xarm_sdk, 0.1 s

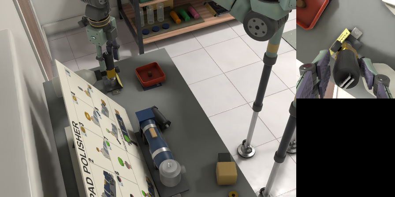R 750 12 121, 0 0 -100, 62 78 0, 48. Camera 668 914 884, -3 -68 -74, -99 12 -7
arm.set_servo_cartesian([750.1, 12.2, 120.7, -179.9, 0.0, 141.7])
arm.set_gripper_position(340)

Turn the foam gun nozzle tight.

arm.set_servo_cartesian([750.1, 12.3, 124.7, -179.9, 0.0, 141.6])
arm.set_gripper_position(624)
